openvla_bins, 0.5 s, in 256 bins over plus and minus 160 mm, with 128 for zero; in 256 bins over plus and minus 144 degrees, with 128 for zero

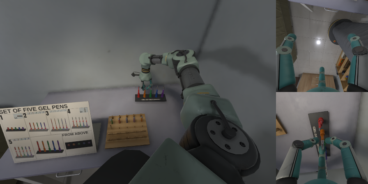R 54 -34 861, 0 74 67, 60 -54 60, 20, tips 0 -18 147, 15 10 146, -16 8 146. L -427 244 172, -1 74 67, 71 -47 52, 142, tips 0 82 147, 71 -41 147, -71 -41 147. Base. Head -45 42. Camera 667, 0 -74 -67

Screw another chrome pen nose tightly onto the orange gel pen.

129 127 129 128 128 128 20 128 132 128 126 125 128 131 126 128 128 128 128 128 128 128 255 128 128 128 128 128 128 128 128 128 128 128 128 128 128
